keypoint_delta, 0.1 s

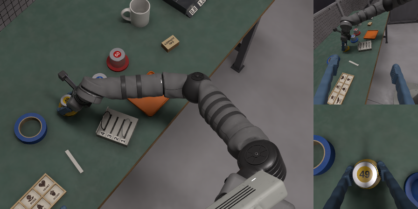R -259 1615 788, -44 87 23, 47 0 89, 55. L -141 1342 294, 19 47 86, 84 37 -39, 124. Camera 2447, 4 90 44, 100 -4 0

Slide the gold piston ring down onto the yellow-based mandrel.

R500502500494500488506500511
